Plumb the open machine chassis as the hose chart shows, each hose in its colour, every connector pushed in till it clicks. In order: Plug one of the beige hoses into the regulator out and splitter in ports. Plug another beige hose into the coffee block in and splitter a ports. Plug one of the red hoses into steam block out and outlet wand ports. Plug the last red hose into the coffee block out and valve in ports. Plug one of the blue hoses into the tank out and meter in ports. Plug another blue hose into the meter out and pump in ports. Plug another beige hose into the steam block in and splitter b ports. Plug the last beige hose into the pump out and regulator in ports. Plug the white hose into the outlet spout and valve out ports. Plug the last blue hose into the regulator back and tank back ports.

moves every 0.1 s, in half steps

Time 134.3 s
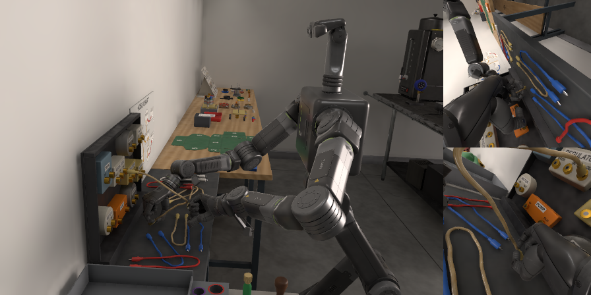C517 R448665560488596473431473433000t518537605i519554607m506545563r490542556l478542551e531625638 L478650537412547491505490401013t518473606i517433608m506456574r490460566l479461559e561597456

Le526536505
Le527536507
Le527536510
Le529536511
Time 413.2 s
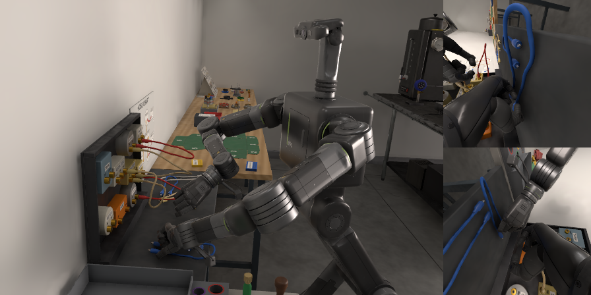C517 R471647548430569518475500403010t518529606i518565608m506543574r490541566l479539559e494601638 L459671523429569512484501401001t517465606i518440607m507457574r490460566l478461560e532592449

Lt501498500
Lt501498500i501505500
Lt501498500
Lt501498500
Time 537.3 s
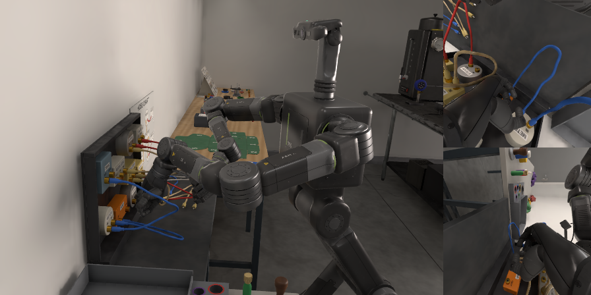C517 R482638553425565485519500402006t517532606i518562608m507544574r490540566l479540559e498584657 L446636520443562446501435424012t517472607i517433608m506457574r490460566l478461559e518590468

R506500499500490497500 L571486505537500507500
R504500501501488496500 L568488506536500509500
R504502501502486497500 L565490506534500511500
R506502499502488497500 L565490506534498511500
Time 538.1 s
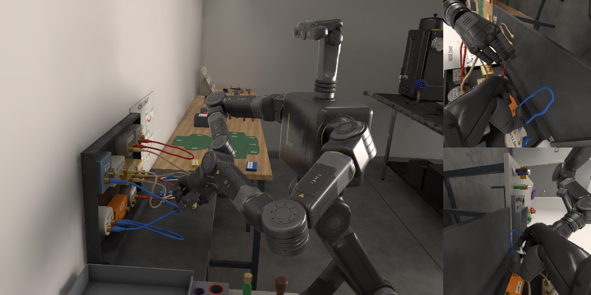C517 R484640553432568474535499406006t517532606i518562608m507544574r490540566l479540559e500579660 L472633524433572481508481402012t517472607i518433608m506457574r490460566l478461559e543603444

R506502499501492498500 L560520460533496512500
R506502499501494498500 L550530445527496510500
R506502499501494498500 L537530443
R506502499 L524524458505500504500
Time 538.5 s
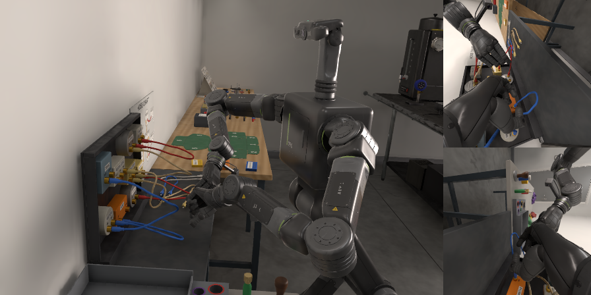C517 R485640552434569471540500408006t517532606i518562608m507544574r490540566l479540559e499577660 L483639514429570492512500401012t517472607i518433608m506457574r490460566l478461559e565605433

L508512479
L501504496
hold
hold
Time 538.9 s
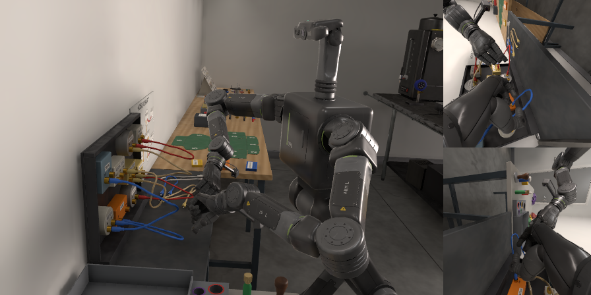C517 R485641553434569471541500409006t517532606i518562608m507544574r490540566l479540559e499577660 L484640512428569492511501401012t517472607i518433608m506457574r490460566l478461559e568604431

hold
hold
B499498499
B496490493
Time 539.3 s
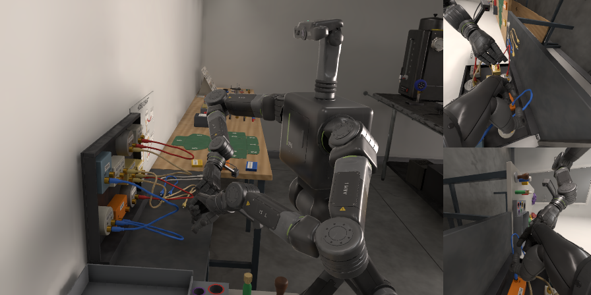C517 R485641553434570471540500408006t517532606i518562608m507544574r490540566l479540559e499577661 L484640512428569493511501401012t517472607i518433608m506457574r490460566l478461559e568604431

B492478484
B487466474
B484456467
B481449462
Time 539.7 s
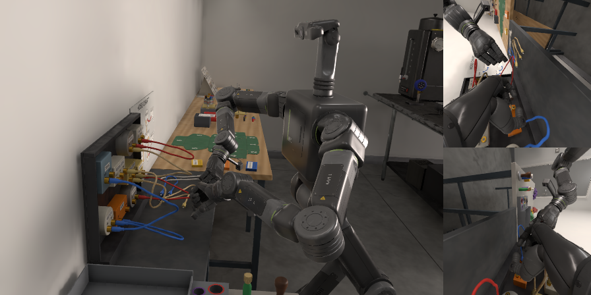C517 R487641579432570477532500405006t517532606i518562608m507544574r490540566l479540559e510577682 L482640539428569499502501400012t517472607i518433608m506457574r490460566l478461559e560605448

B479446460
B479446459
B481449460
B483455465
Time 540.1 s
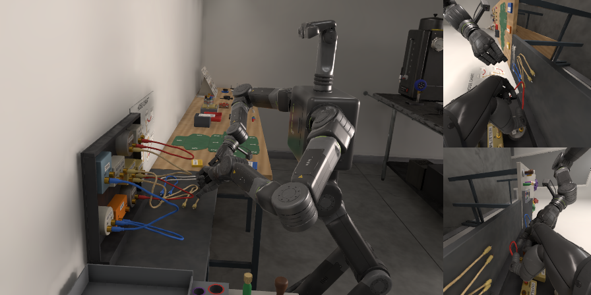C517 R495641615430569485520500402006t517532606i518562608m507544574r490540566l479540559e529577714 L485640576428569507490500400012t517472607i518433608m506457574r490460566l478461559e551604476

B486463472
B490473480
B495485489
hold
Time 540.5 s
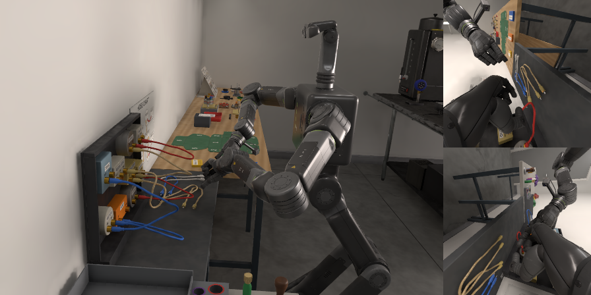C517 R500640631429569489515499401006t517532606i518562608m507544574r490540566l479540559e541577730 L488640592428569511485500401012t517472607i518433608m506457574r490460566l478461559e548604491

hold
hold
hold
hold
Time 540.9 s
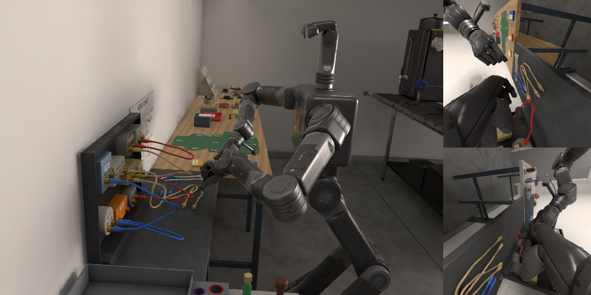C517 R499641629429570489515500401006t517532606i518562608m507544574r490540566l479540559e541577730 L487640590429569511485501401012t517472607i518433608m506457574r490460566l478461559e547604491

hold
hold
hold
hold
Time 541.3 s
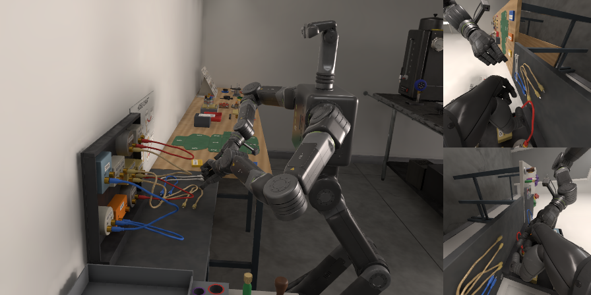C517 R499641629429569489515500401006t517532606i518562608m507544574r490540566l479540559e541577730 L487640591429569511485500401012t517472607i518433608m506457574r490460566l478461559e547604491

R488506513t500497500i500503500 L501498496t500499499i500501499
R477512528500504497500 L501498496t501494498i501506498m500500499r500500499l501500499
R468516536500514490500t500498500 L500498493t500499499i500501499m500500501r499500500l501500500
R469514535502520484500 L500498493t501494498i501506498m500500499r500500498l500500499
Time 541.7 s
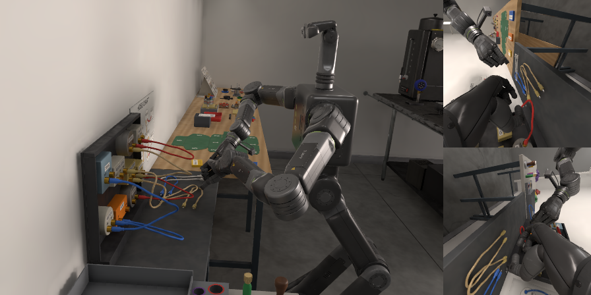C517 R494643635432573493509499400010t517529606i518565608m506544574r490540566l479540559e542576731 L487640589429569511485501401008t518469605i518436606m506457574r490460565l479461559e548604490

R470514530503526480500 L500500490t500502501i500499501m500500501r500500501l500500501
R474514525501528478500 L501500488500502500500t500499500i500503500m500500499r500500499l500500499
R477514525499528477500 L501500488t499503502i499498502m500499501r500500501l500500501
R478510523498528479500 L500498490500502500500
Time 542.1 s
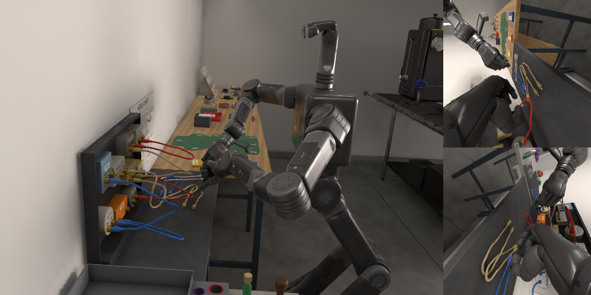C517 R489647641444582505490500401010t517529606i518565608m506544574r490540566l479540559e540574730 L487640587429569512484501401008t518469606i518437608m506457573r490460565l478461559e549602488

R478510523497528480500 L500498490500502500500t500502501
R479510522495528479500 L501498488500502500500t500501500
R481512523495528479500 L502498487500502500500
R481512523495528479500 L502498487500504500500
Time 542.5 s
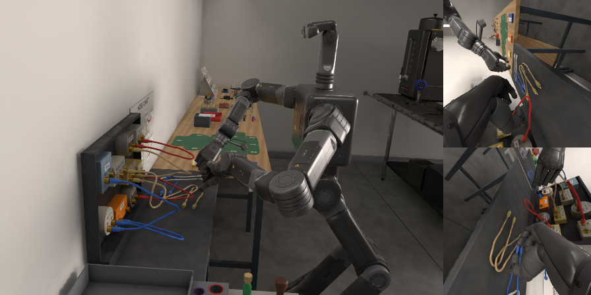C517 R485650646459590513470500405010t517529606i518565608m506544574r490540566l479540559e539572728 L487640585429569513482501402010t517470607i518435608m506456574r490460566l478461560e550600487

R481512523493526480500 L500498487
R478512523491528481500e492490494 L498498489
R479516525491528481500e494494495 L500498490498502499500
R478516526491526481500 L502498491
